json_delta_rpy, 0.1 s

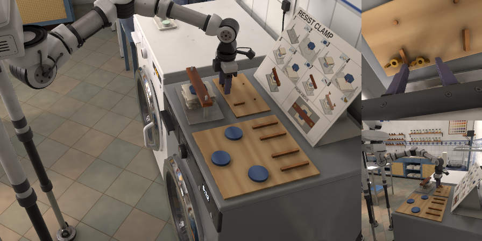R 861 -30 32, 1 0 -100, -11 -99 0, 54. Base. Camera 352 -1051 848, 24 72 -65, 94 -33 -2

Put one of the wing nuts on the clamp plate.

{"arm": {"position": {"x": 0.0, "y": -0.3, "z": -0.6}, "grip": 0.24}}
